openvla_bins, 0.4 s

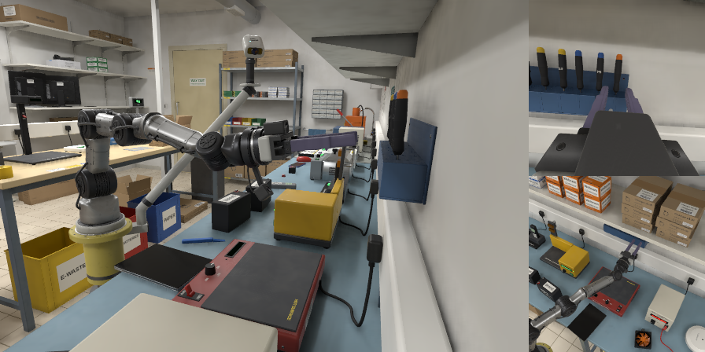R 133 -59 482, 94 -6 -35, -33 22 -92, 32. Camera 408, 2 -97 -24

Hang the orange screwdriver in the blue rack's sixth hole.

101 125 137 128 128 128 101
